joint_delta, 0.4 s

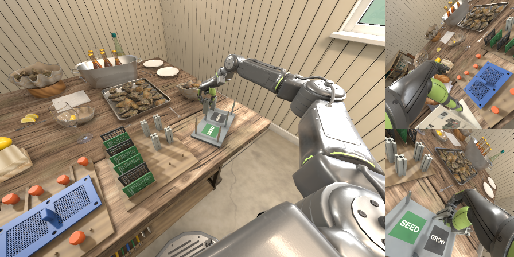R joints 91 54 -90 68 106 -59 -29, 602 -345 141, -1 -3 -100, 78 62 -3, 20, tips 15 28 124, 24 63 125, 7 63 125, -10 42 56, -22 42 51. L joints 111 93 -70 118 -87 93 -154, 354 413 324, 1 -1 -100, -100 0 -1, 96, tips 15 12 123, 21 -106 124, 4 -106 125, -13 -107 122, -28 -104 102. Torso joints 334. Base. Camera 95 -34 545, 64 -30 -71, -42 -91 0

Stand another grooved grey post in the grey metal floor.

R446497504498495547485485t502519494i499491497m499490496r500500500l500500500 L500501500501500500500500 B500500500
